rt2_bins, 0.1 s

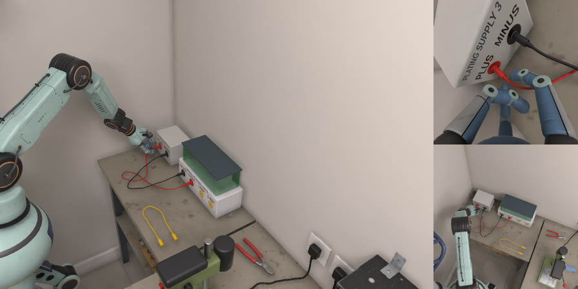R 584 257 52, 61 -6 -79, -79 -4 -61, 26, tips 0 29 102, 15 8 147, -15 8 146. Camera 50 -990 1047, 48 66 -58, 83 -55 6

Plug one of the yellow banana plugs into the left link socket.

0 127 126 130 128 128 128 208 128 128 128 128 128 128 128 128 128
